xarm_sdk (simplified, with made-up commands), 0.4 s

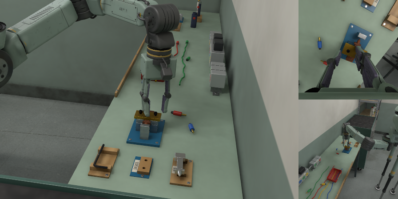R 688 10 79, 0 0 -100, -95 -31 0, 41. Base. Camera 691 -896 543, -2 90 -44, 100 5 6
arm.set_servo_cartesian([687.8, 10.2, 79.0, -179.7, -0.1, -72.1])
arm.set_gripper_position(287)
base.move(0.0, 0.0, 0.0)

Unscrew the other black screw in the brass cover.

arm.set_servo_cartesian([687.4, 9.5, 82.4, -179.7, -0.1, -77.9])
arm.set_gripper_position(326)
